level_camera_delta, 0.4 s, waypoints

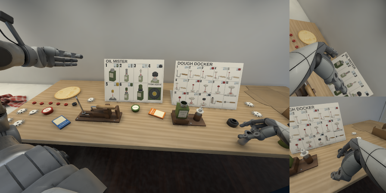R 423 386 279, -46 78 42, 67 0 74, 33, tips 13 17 134, 16 85 135, 7 47 80, -11 44 73. L -299 131 471, 75 24 62, 66 -32 -68, 104, tips 9 10 133, 25 -112 135, 6 -113 135, -11 -113 131. Base. Camera 488, 0 59 81, 100 0 0

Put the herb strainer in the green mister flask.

R584490471500500500501t500500500i500500500m500500500r500500499 L501500500500500500500 B500500500
